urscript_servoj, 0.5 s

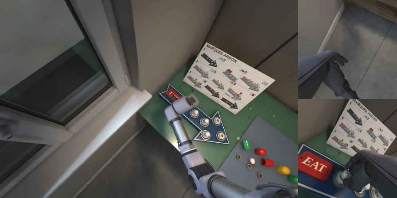R joints 1 -5 80 -42 -70 78, 437 -322 887, 0 1 -100, 38 -92 -1, 16, tips 10 32 123, 22 64 125, 5 62 124, -12 43 56, -28 40 51. L joints -34 0 51 6 -32 0, -168 256 660, -79 -9 -61, -61 -3 79, 96, tips 15 12 123, 26 -105 124, 5 -106 125, -16 -106 122, -40 -102 103. Torso joints 646. Base. Camera 214 -15 1733, 35 -10 -93, -27 -96 0
servoj([0.0181, -0.0951, 1.3885, -0.7263, -1.2134, 1.3658]) # right
rq_move(213) # right
set_thumb([0.010, 0.032, 0.123]) # right
set_index([0.022, 0.064, 0.125]) # right
set_middle([0.005, 0.062, 0.124]) # right
set_ring([-0.012, 0.043, 0.056]) # right
set_little([-0.028, 0.040, 0.051]) # right
servoj([-0.6018, 0.0010, 0.8849, 0.1050, -0.5539, -0.0051]) # left
rq_move(0) # left
set_thumb([0.015, 0.012, 0.123]) # left
set_index([0.026, -0.105, 0.124]) # left
set_middle([0.005, -0.106, 0.125]) # left
set_ring([-0.016, -0.106, 0.122]) # left
set_little([-0.040, -0.102, 0.103]) # left
set_torso([0.646])
set_base([0.000, 0.000, 0.0000])

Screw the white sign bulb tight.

servoj([0.2801, -0.1081, 1.0665, -0.6825, -1.6540, 2.0680]) # right
rq_move(228) # right
set_thumb([0.010, 0.034, 0.123]) # right
set_index([0.022, 0.063, 0.124]) # right
set_middle([0.005, 0.061, 0.124]) # right
set_ring([-0.012, 0.042, 0.056]) # right
set_little([-0.027, 0.040, 0.051]) # right
servoj([-0.6004, 0.0009, 0.8870, 0.1054, -0.5566, -0.0051]) # left
set_base([0.000, 0.000, -0.0002])
